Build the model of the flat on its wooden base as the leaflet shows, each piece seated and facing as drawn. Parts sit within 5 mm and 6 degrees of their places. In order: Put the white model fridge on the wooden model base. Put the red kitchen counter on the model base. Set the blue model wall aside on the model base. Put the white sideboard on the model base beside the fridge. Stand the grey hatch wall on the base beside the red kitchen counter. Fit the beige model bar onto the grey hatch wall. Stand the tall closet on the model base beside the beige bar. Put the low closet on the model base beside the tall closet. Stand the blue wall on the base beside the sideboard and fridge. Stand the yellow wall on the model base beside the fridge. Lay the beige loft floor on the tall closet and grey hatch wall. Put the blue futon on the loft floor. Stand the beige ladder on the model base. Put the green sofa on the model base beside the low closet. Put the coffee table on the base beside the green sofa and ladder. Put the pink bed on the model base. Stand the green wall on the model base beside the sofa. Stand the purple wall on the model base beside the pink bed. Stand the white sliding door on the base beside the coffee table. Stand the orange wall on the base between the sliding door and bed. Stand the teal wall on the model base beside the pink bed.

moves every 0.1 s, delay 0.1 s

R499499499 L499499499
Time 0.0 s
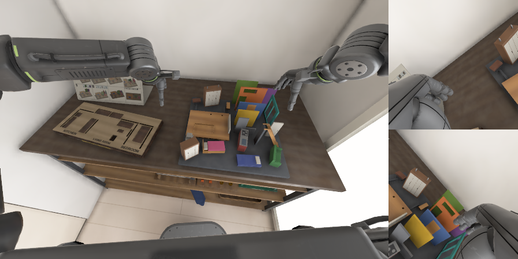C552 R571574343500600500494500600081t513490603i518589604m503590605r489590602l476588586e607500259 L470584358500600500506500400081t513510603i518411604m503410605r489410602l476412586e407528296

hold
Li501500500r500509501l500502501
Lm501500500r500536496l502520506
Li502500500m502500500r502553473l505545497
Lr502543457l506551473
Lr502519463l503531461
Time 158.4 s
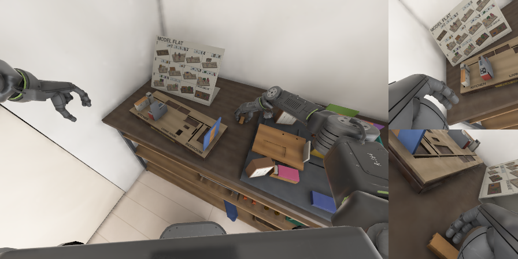C552 R563641378500600500409500543031t513518604i520561606m505561605r491534556l482533550e592573301 L417572325500600500488500401048t512491604i520431606m505430605r492466556l482468550e371544242

Rt500504500i500494499m500496500
Rt500504500i500495500
Rt500504500i500497500m500496500
Rt500503500i500497500m500496500
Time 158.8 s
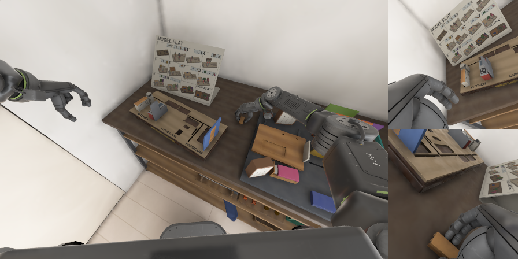C552 R563642379500600500409500542023t513521604i520556605m505558605r491534556l482533550e592573302 L417572325500600500488500401048t512491604i520431606m505430605r492466556l482468550e371544242

Rt500503500i500496500m500496500
Rt500503500i500496500m500496500
Rt500499500i500498500m500496500
Rt500501500m499500500
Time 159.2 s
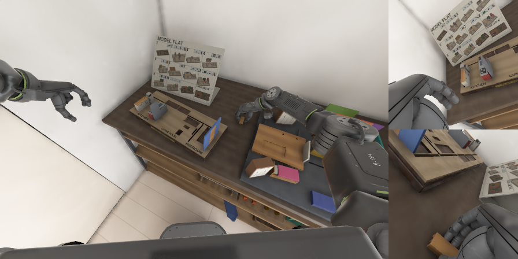C552 R563642379500600500409500543017t513523604i520553605m505553605r491534556l482533550e592573302 L417572325500600500488500401048t512491604i520431606m505430605r492466556l482468550e371544242

Rt500506498i499498499m500499499r500500499l500500499
Rt501512497i499496499m500498499r500500497l500500498
Rt501513496i499495498m500495498l501500498
Rt501511497l501500498
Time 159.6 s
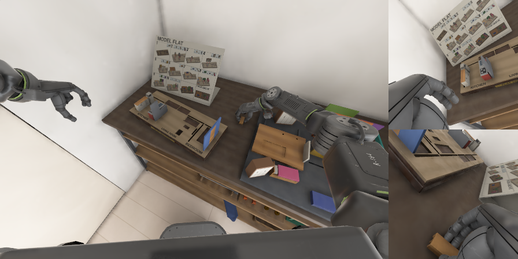C552 R563642379500600500409500543016t513524604i520552605m505553605r491534555l482533549e592573302 L417572325500600500488500401048t512491604i520431606m505430605r492466556l482468550e371544242

Ri499494498r500500498l501500498
Rr500500498
Rr500500498l500500498
hold
Rr500500498l500500498
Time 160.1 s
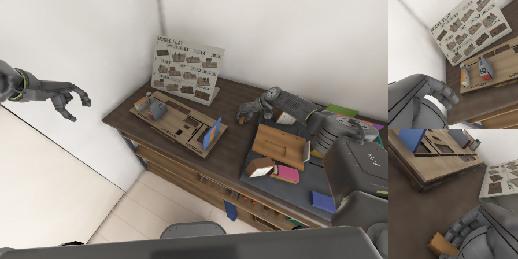C552 R563642379500600500409500543015t513525604i519553605m505553605r492534551l482533546e592573302 L417572325500600500488500401048t512491604i520431606m505430605r492466556l482468550e371544242

hold
R500498499
R500491499r500501498l500501498
R500482499
R497471501501503501500
R494463503502507502500
